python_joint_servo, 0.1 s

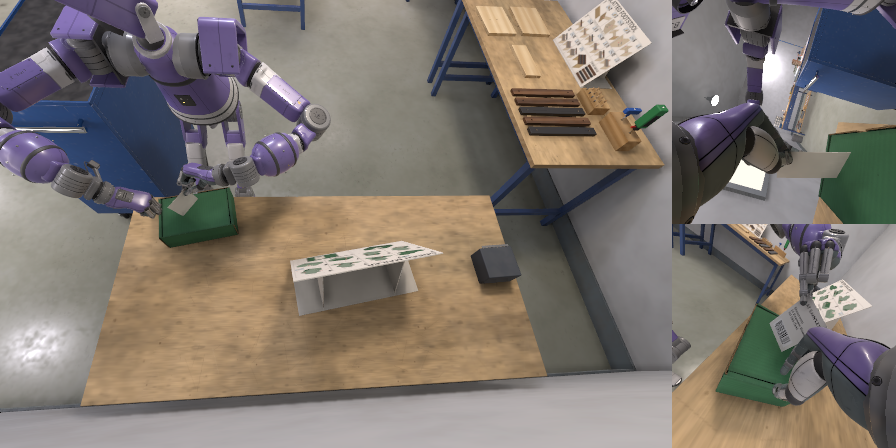R joints 113 49 -105 108 111 -42 -43, 438 -72 129, 0 5 -100, 4 100 5, 8, tips 16 31 124, 15 64 125, 6 44 74, -10 40 66. L joints 65 59 -51 117 128 -49 -105, 407 52 207, 36 -64 -68, 54 74 -41, 0, tips 15 -42 123, 17 -50 125, 6 -45 63, -10 -43 56. Torso joints 446. Base. Camera 934 433 1039, -44 9 -89, 4 100 8
right.servo_j([1.965, 0.864, -1.834, 1.889, 1.937, -0.725, -0.757])
right.gripper.move(0.008)
right.move_thumb(0.016, 0.031, 0.124)
right.move_index(0.015, 0.064, 0.125)
right.move_middle(0.006, 0.044, 0.074)
right.move_ring(-0.010, 0.040, 0.066)
left.servo_j([1.141, 1.028, -0.884, 2.042, 2.239, -0.851, -1.838])
left.gripper.move(0.000)
left.move_thumb(0.015, -0.042, 0.123)
left.move_index(0.017, -0.050, 0.125)
left.move_middle(0.006, -0.045, 0.063)
left.move_ring(-0.010, -0.043, 0.056)
torso.move(0.446)
base.move(0.000, 0.000, 0.000)

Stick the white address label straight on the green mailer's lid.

right.servo_j([1.957, 0.867, -1.787, 1.817, 2.012, -0.797, -0.860])
right.gripper.move(0.009)
right.move_thumb(0.015, 0.030, 0.124)
right.move_index(0.014, 0.065, 0.126)
left.servo_j([1.145, 0.949, -0.866, 1.892, 2.366, -1.024, -1.889])
left.move_thumb(0.025, -0.075, 0.103)
left.move_index(0.024, -0.020, 0.108)
left.move_ring(-0.010, -0.043, 0.055)
